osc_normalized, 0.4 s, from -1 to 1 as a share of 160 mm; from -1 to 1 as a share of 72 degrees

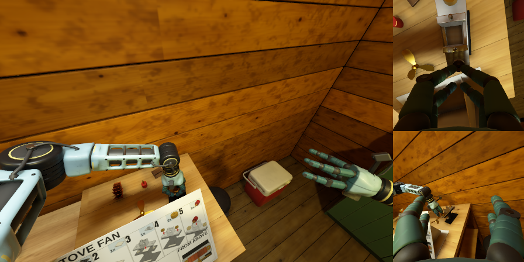R 437 -328 370, 60 80 -7, 73 -58 -37, 112, tips 19 -66 131, 19 66 131, -19 66 131, -19 -66 131. L 445 119 139, 0 0 -100, 13 -99 0, 6, tips 19 11 132, 19 -11 131, -19 -11 131, -19 11 131. Base. Camera 139 4 712, 78 5 -62, 7 -100 0

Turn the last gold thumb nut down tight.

[0.000, 0.000, 0.000, 0.000, 0.000, 0.000, -1.00, 0.000, 0.000, 0.000, 0.000, 0.000, 0.000, 0.000, 0.000, 0.000, 0.000, 0.000, 0.000, 0.070, -0.070, -0.020, 0.001, 0.000, 0.689, 0.89, 0.000, 0.000, 0.000, 0.000, 0.000, 0.000, 0.000, 0.000, 0.000, 0.000, 0.000, 0.000, 0.000, 0.000, 0.000]
